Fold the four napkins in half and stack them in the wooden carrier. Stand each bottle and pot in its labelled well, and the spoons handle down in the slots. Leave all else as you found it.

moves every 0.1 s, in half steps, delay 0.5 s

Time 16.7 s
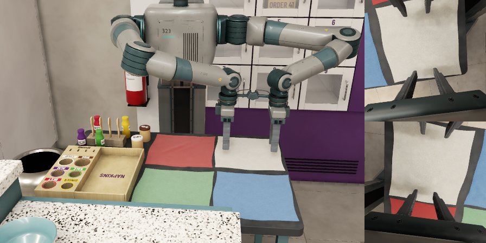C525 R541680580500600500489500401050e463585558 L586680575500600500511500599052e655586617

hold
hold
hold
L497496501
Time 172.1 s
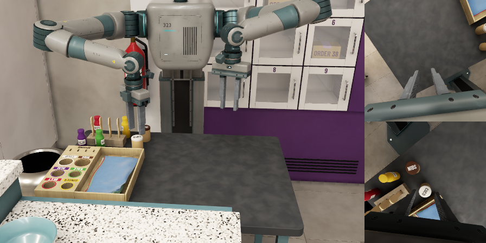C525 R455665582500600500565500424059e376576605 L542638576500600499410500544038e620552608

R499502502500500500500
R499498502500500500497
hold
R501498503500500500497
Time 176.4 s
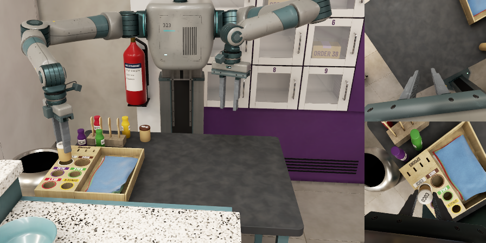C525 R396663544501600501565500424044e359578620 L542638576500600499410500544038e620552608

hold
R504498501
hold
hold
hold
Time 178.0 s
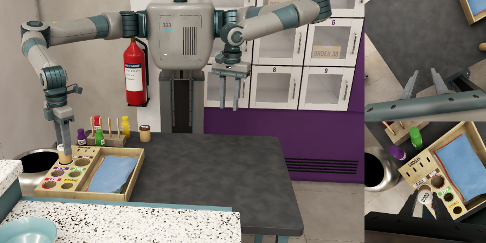C525 R396665545500600500565500424044e359579620 L542638576500600499410500544038e620552608

R501512503
R501512503
R502512501
R502512501
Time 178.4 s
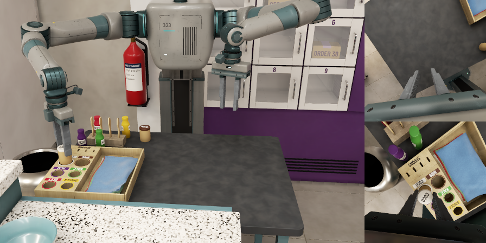C525 R396666545500600500565500424044e359579620 L542638576500600499410500544038e620552608

R501512503
R501512503e505504491
R499512502e507502492
R501510503
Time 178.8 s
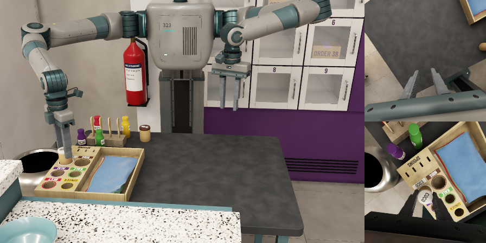C525 R396668545500600500565500424044e359580620 L542638576500600499410500544038e620552608

R501508503
R501506503
R501504503
R499504502
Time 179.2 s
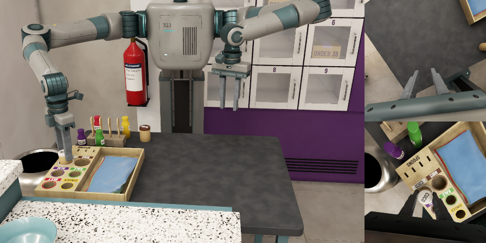C525 R396671545500600500565500424044e359581619 L542638576500600499410500544038e620552608

hold
R502502501
R502502501
hold
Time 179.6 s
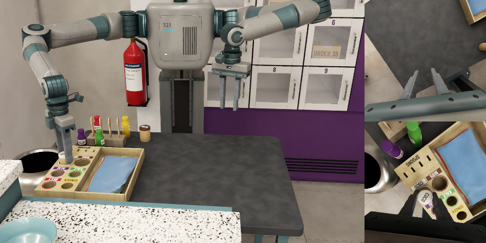C525 R396672545500600500565500424044e360581619 L542638576500600499410500544038e620552608

R501504503
hold
R501498503
hold
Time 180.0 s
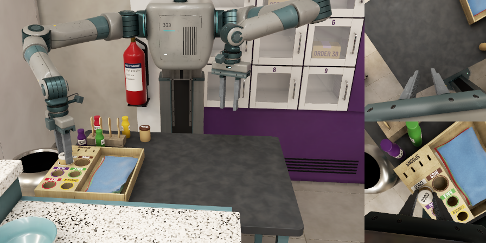C525 R396673545500600500565500424044e360582619 L542638576500600499410500544038e620552608

hold
hold
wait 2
R501498503500500500514
R501496503
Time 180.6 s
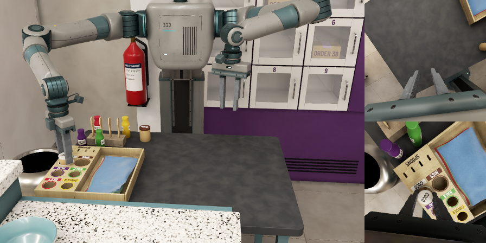C525 R396673545500600500565500424044e360582619 L542638576500600500410500544038e620552607

R501486503
R502470501
R502446501
R503426503
R509410510499502502500
R517402517500508500500e498452506
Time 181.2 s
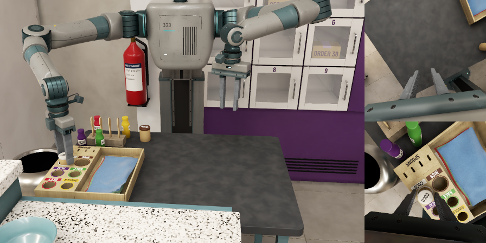C525 R396673545500600500565500424058e360582619 L542638576500600499410500544038e620552608

R533416532500514500500e494460510
R547438546500522500500e494468510
R557466557500526500500
R562484561500528500500
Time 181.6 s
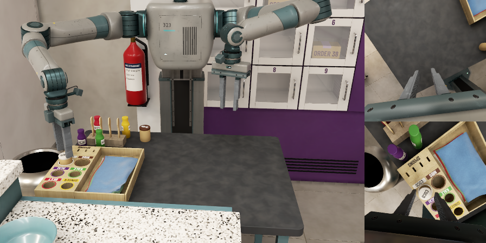C525 R396665545500600500565500424058e359579620 L542638576500600499410500544038e620552608

R564494561502528501500
R566496562502528501500
R566498562503530499500
R565498564501530498500
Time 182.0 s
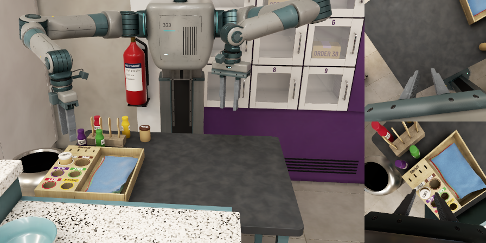C525 R402652550500600499558500419058e357572622 L542638576500600499410500544038e620552608

R563498563501530498500e507490494
R563498563500528500500
R565498564500528500500
R565498564501530498500
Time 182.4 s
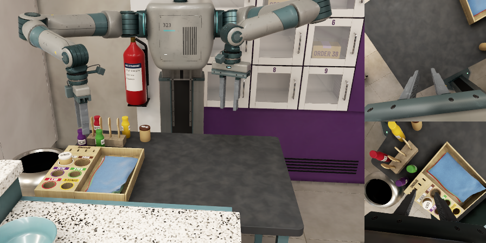C525 R412651560499600499544500410058e356571623 L542638576500600500410500544038e620552608

R563498563501530498500
R563498563501530498500
R563498563502528501500
R566498562502528501500
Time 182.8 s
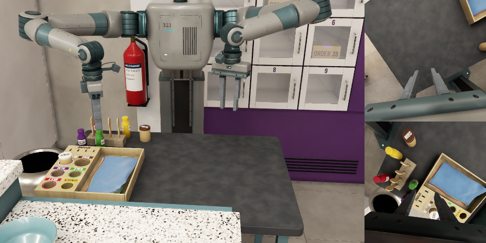C525 R423650570499600499528499404058e357570623 L542638576500600500410500544038e620552608

R566498562503530499500
R565498564501530498500
R563498563501530498500e536492467
R563500563500528500500e545490462
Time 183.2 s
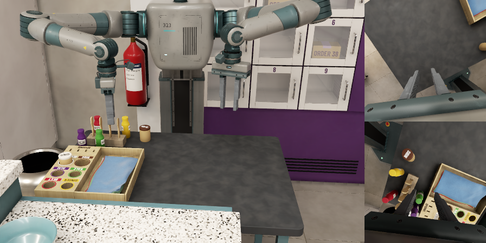C525 R434651580500600499511499401058e359569621 L542638576500600499410500544038e620552608

R563512563500528500500
R562526561500526500500
R554542553501522498500
R543554545501516498500
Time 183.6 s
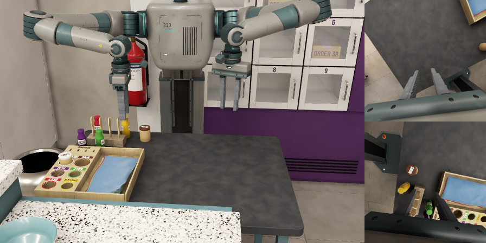C525 R445650590500600500494500400058e364568616 L542638576500600500410500544038e620552608

R530552533501510498500
R521540523501506498500
R511522515
R505510508500502500500
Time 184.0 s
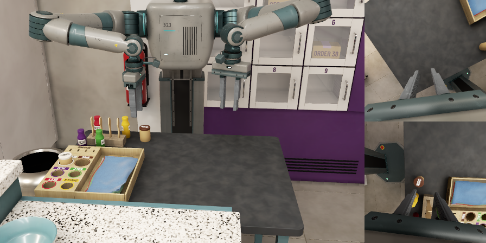C525 R455653600499600499478499402058e372567609 L542638576500600500410500544038e620552607

hold
hold
hold
hold
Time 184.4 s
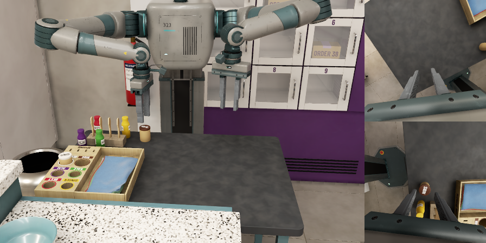C525 R460661605500600500472500404058e378573604 L542638576500600499410500544038e620552607

hold
hold
R497500501
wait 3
R500522500
R501548498500500500497
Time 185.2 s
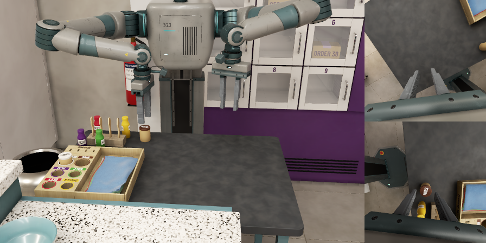C525 R461662606500600500472500404058e379575603 L542638576500600499410500544038e620552608

R500570500e505546493
R500570500
R499550502
R499526502
hold
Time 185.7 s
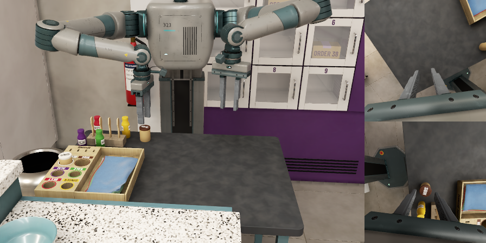C525 R460663606500600500472500404058e378575603 L542638576500600499410500544038e620552608

R499500502500500500497
hold
R501498503500500500497
hold
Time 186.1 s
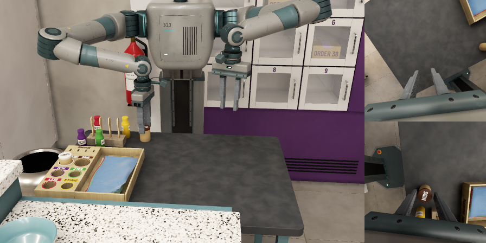C525 R460674605500600500472500404055e380583602 L542638576500600499410500544038e620552607

R501498503500500500497
hold
R499498502500500500497
hold
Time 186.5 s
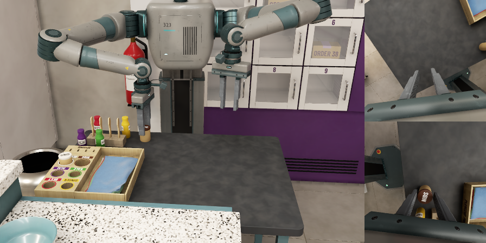C525 R460675605500600500472500404052e379583602 L542638576500600499410500544038e620552607

R499498502500500500497
hold
hold
hold
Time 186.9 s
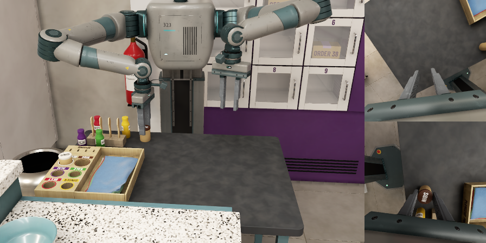C525 R460675605500600500472500404046e380583602 L542638576500600499410500544038e620552607

R499490502498500499500
R499478502
R499458502
R498440499
R491424490
R481418478
R463434458
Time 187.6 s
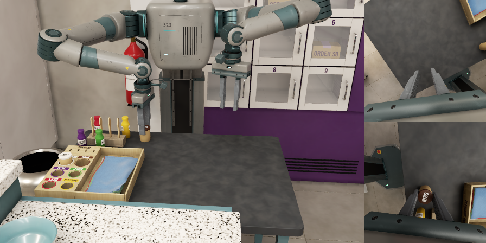C525 R460675605500600500472500404044e379583602 L542638576500600499410500544038e620552607

R449458437
R439480425e453482538
R435492419
R433496418
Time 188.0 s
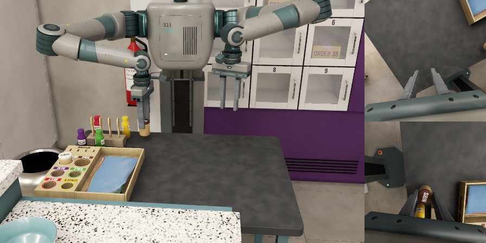C525 R460666605500600500472500404044e378578603 L542638576500600499410500544038e620552607

R433498418
R432498420
R433498418
R433498418
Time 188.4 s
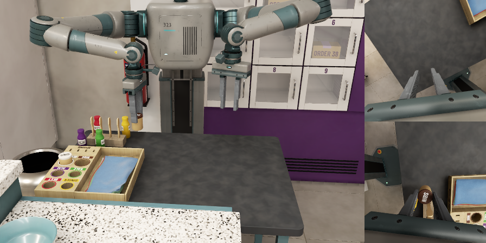C525 R453658596500600500472500404044e371572609 L542638576500600499410500544038e620552608

R433498418e490500509
R433498418
R433498418
R435498419498500499500
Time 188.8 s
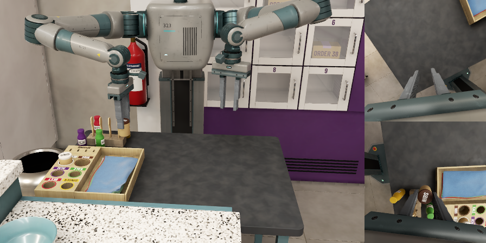C525 R442658582500600500472500404044e365572614 L542638576500600499410500544038e620553608

R435498419
R433498418
R436500422e518508481
R446512434e521508478
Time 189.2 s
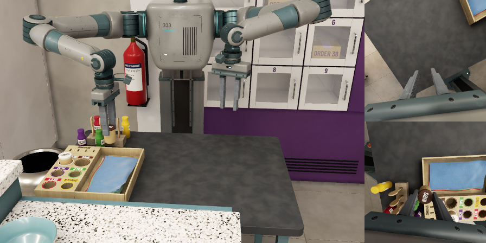C525 R430658568500600500472500404044e363572617 L542638576500600499410500544038e620552608

R460526448
R476532469
R489530485
R495518496
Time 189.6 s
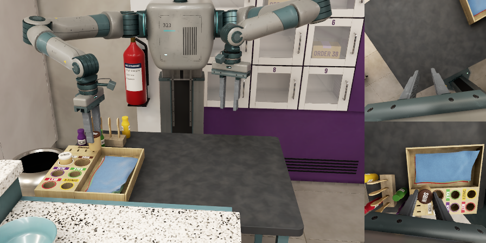C525 R419658554501600500472500404044e363574616 L542638576500600499410500544038e620552608

hold
hold
R501498503
hold
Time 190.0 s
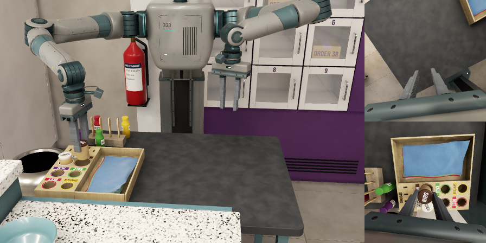C525 R411662544501600500472501404044e365575614 L542638576500600499410500544038e620552608

hold
hold
hold
R503496503
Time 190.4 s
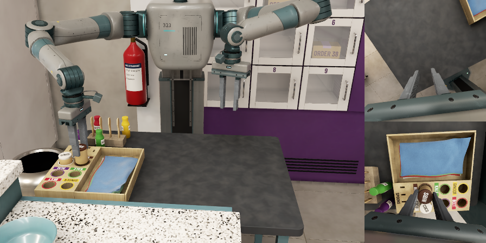C525 R410664543501600500472500404044e365577614 L542638576500600499410500544038e620552608

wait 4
R499498502
hold
R499500502
R499502502
R499504502
R500504500
R502504501
R501504503
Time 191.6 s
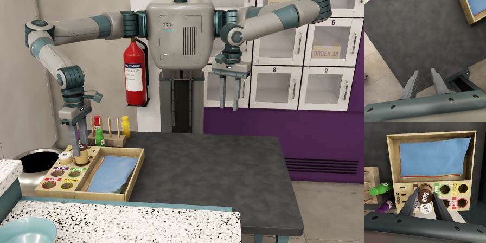C525 R411664543501600500472500404044e365577614 L542638576500600499410500544038e620552608

R501506503
R501508503
R501512503
R501512503
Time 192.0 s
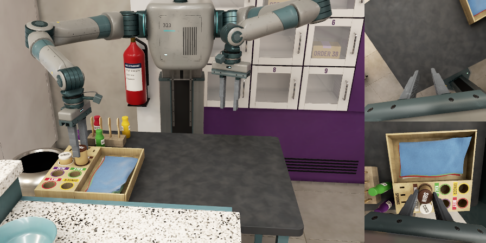C525 R410665543501600500472500404044e365577614 L542638576500600499410500544038e620552608

R501514503
R501512503
R501512503
R501512503
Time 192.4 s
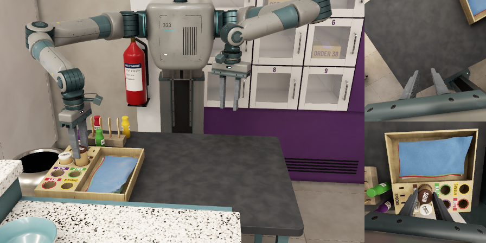C525 R411667543501600500472500404044e365578613 L542638576500600499410500544038e620552608

R501512503
R500512500
R500508500
R501506503
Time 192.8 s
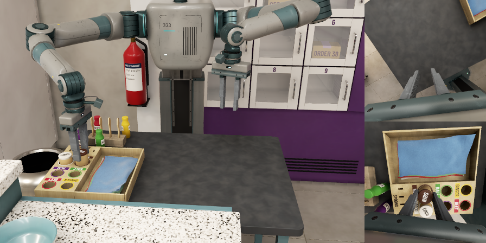C525 R411669543501600500472500404044e366579613 L542638576500600499410500544038e620552608

R501504503
R501504503
R501504503
R501502503
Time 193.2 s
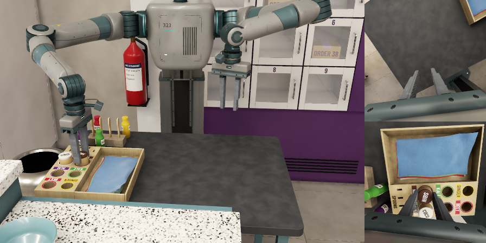C525 R411672543501600500472500404044e366581613 L542638576500600499410500544038e620552608

R501502503
hold
R501504503
R499498502
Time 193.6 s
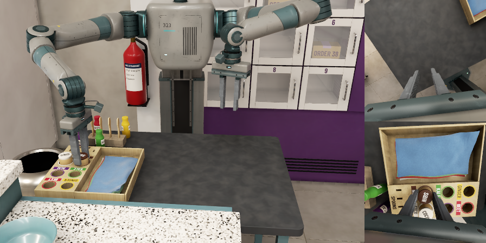C525 R411673543501600500472500404044e366581613 L542638576500600499410500544038e620552608

hold
hold
hold
hold
